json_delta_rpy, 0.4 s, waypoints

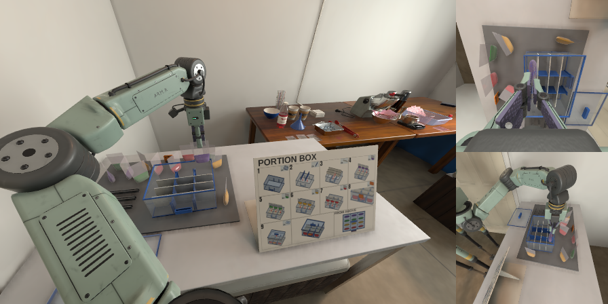R 734 -92 222, 0 0 -100, -98 17 0, 2. Base. Camera 238 -30 542, 75 -27 -60, -34 -94 0

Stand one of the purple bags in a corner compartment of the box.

{"arm": {"position": {"x": -1.0, "y": 0.3, "z": -17.5}, "rotation": {"roll": 1.1, "pitch": 0.1, "yaw": 0.0}}, "base": {"forward": -0.2, "left": 0.0, "turn_left": 0.0}}
